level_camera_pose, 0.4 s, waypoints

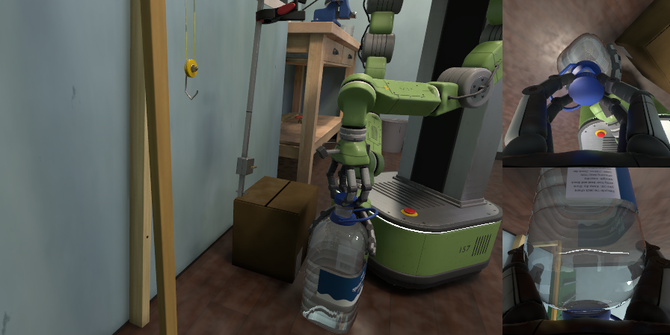R 260 432 734, -38 69 -61, 85 0 -53, 126, tips 19 -84 140, 18 80 142, -18 77 144, -18 -79 143. L 251 301 725, 3 100 0, -28 1 96, 31, tips 20 23 145, 18 -24 146, -18 -28 146, -18 27 146. Camera 657, 1 31 95, 100 -4 0
R565608433462569439585500447126t500500500i500500500m500500500r500500500 L563575431503600500472501596031t500500500i500500500m500500500r500500500

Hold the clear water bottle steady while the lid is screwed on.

R565608433462570439585500447126t500504502i500494503m500494503r500507503 L563579431503600500472501596016t499470485i501545473m501548473r501452473
